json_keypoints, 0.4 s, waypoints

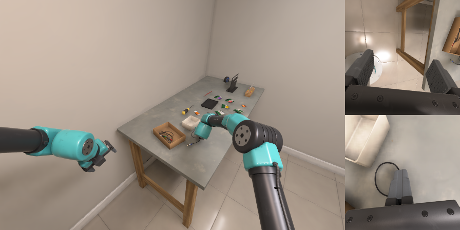R 849 -5 47, 74 1 -68, 2 -100 1, 0. L 370 391 240, 45 13 -88, 79 -52 33, 94. Camera 56 20 719, 80 19 -56, 23 -97 0
{"right": {"points": [760.4, -6.4, 128.6, 848.5, 4.9, 47.3, 848.9, -15.1, 47.4]}, "left": {"points": [316.0, 375.3, 345.8, 415.1, 361.6, 258.3, 324.8, 420.4, 221.1]}}

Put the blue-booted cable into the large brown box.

{"right": {"points": [672.4, 62.5, 230.0, 757.3, 77.9, 146.1, 758.6, 57.9, 146.1]}, "left": {"points": [316.0, 375.2, 345.8, 415.1, 361.6, 258.4, 324.7, 420.3, 221.2]}}
